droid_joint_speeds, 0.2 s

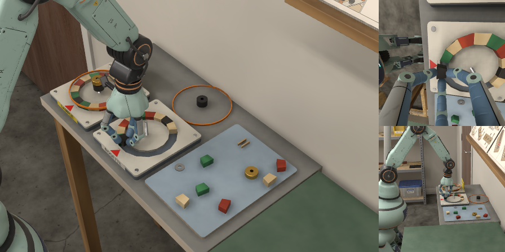R joints -12 23 119 0 38 38, 364 89 55, -13 -1 -99, 90 -42 -12, 16, tips 0 -19 146, 15 9 146, -10 6 143. Torso joints 289. Base. Camera -82 -757 1002, 43 58 -69, 80 -60 -1

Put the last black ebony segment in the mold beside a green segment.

[0.00, 0.02, 0.00, 0.01, -0.01, -0.02, 0.99, 0.000, 0.000, 0.000, 0.000, 0.000, 0.000, 0.000, 0.000, 0.000, 0.000, 0.000, 0.000, 0.00]
